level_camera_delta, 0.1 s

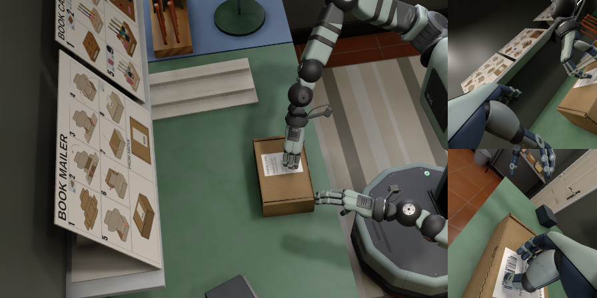R 108 1555 992, 0 100 -2, -27 -2 -96, 35, tips 13 16 105, 18 63 105, 3 64 106, -11 64 102. L 188 1488 801, -69 70 18, 68 71 -18, 81, tips 12 11 103, 18 -89 104, 3 -90 105, -10 -90 103. Base. Camera 1653, -6 83 55, 100 7 0

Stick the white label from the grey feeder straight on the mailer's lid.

R501516500500500500499t500499500m500499499r500500500 L498501500500500500500t500500500i500500500m500500500r500500500 B500500500
